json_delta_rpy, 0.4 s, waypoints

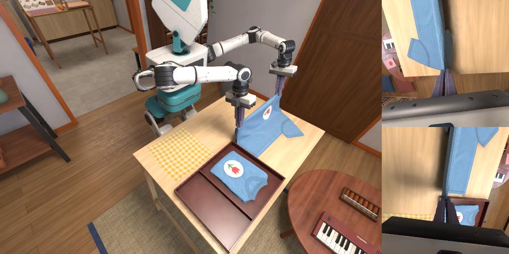R 517 -12 894, 21 0 -98, 98 1 21, 5. L 515 373 895, 20 0 -98, -98 -2 -20, 4. Base. Camera 806 -603 1504, -51 47 -72, 67 74 1

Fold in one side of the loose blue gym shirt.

{"right": {"position": {"x": -23.7, "y": -1.2, "z": -21.9}, "rotation": {"roll": -0.1, "pitch": -1.8, "yaw": 0.0}, "grip": 0.05}, "left": {"position": {"x": -24.4, "y": -0.4, "z": -21.5}, "rotation": {"roll": -0.1, "pitch": -2.1, "yaw": 0.0}, "grip": 0.00}, "base": {"forward": -0.1, "left": 0.1, "turn_left": 0.0}}
